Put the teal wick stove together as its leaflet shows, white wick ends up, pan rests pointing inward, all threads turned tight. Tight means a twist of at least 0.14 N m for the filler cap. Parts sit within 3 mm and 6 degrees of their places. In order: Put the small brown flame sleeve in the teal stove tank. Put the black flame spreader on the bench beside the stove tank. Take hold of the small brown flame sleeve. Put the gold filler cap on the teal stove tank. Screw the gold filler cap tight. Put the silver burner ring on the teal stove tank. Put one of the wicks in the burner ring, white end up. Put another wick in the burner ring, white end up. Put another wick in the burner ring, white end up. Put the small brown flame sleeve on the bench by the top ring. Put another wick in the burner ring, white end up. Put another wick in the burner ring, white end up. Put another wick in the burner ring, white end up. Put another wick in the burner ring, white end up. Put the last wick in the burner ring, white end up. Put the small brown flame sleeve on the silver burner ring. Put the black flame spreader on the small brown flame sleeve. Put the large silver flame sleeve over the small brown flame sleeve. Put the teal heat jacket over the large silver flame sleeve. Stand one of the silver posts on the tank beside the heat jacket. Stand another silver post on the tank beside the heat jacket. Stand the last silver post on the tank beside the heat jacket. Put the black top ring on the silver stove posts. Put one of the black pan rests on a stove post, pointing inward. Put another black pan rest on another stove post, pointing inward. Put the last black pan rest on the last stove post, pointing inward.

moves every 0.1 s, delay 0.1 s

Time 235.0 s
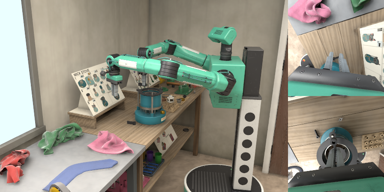C518 R500643749500600500542500591005e548591829 L455646694500600500437500578018e534593644

hold
R501499502
R501499503
hold
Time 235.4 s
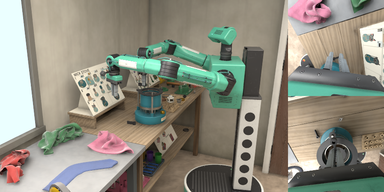C518 R500643749500600501542499591005e548591829 L455646694500600500437500578018e534593643

hold
hold
R497502500
R493506500
R495507500
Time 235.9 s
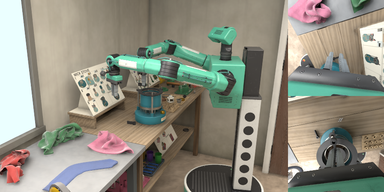C518 R499644749500600501542499591005e548591829 L455646694500600500437500578018e534593643

R499506500
R502506501
R502508501
R501508501
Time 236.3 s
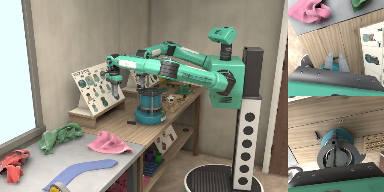C518 R498647749500600501542499591005e547593828 L455646694500600500437500578018e534593643

R501507501
hold
R502500501
hold
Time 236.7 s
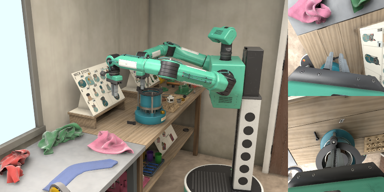C518 R498650749500600501542499591005e547594828 L455646694500600500437500578018e534593643

hold
R501500501499500500511
hold
hold
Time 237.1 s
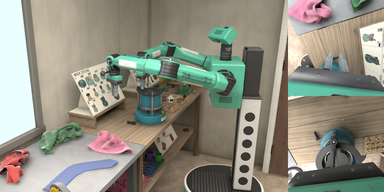C518 R498650749500600500542500591016e547595829 L455646694500600500437500578018e534593644

hold
R501497500
R501486500
R502476502
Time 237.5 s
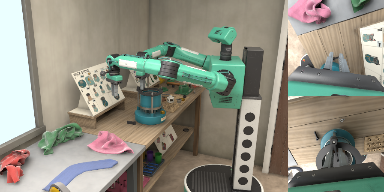C518 R498650749500600500542500591016e547595829 L455646694500600500437500578018e534593643

R508478509e506487506
R515487518500499500503
R523494530
R530498539500499500500
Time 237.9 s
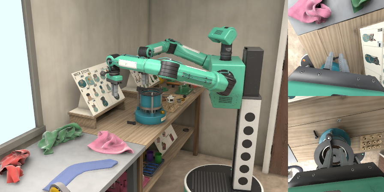C518 R502642754500600500541500591019e549589832 L455646694500600500437500578018e534593643

R534500544500498500500
R535502544500498500503
R535503544500498499500
R534504544501498499500
